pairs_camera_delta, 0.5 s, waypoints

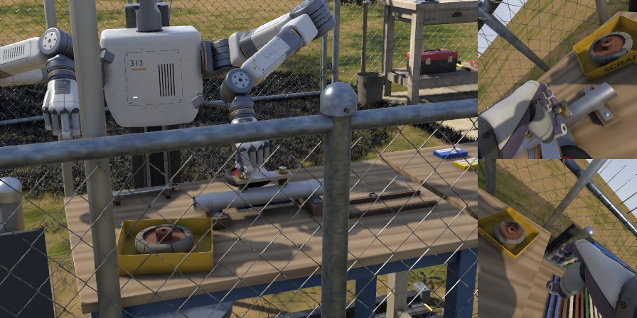R -363 -38 1502, 2 95 31, 17 30 -94, 45, tips 15 17 124, 24 76 126, 6 77 125, -10 40 66, -21 39 59. L 13 41 1621, 2 95 32, -27 -30 91, 11, tips 18 -29 107, 18 -65 108, 6 -44 74, -10 -40 66, -22 -39 60. Base. Camera 651, -2 -95 -31

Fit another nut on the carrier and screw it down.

R: position x=+0 y=+0 z=+0 rotation rx=+0.1 ry=-0.2 rz=+0.1 grip=-1 thumb thumb_x=+0 thumb_y=+0 thumb_z=+0 index index_x=+0 index_y=+0 index_z=+0 middle middle_x=+0 middle_y=+0 middle_z=+0 ring ring_x=+0 ring_y=+0 ring_z=-1 little little_x=+0 little_y=+0 little_z=-1 | L: position x=-1 y=+0 z=+2 rotation rx=-1.9 ry=-67.6 rz=-22.2 grip=+1 thumb thumb_x=+1 thumb_y=+0 thumb_z=+0 index index_x=-1 index_y=+0 index_z=+0 middle middle_x=+0 middle_y=+0 middle_z=-1 ring ring_x=+0 ring_y=+0 ring_z=-1 little little_x=+1 little_y=+0 little_z=-1 | base forward=+0 left=+0 turn_left=+0.0
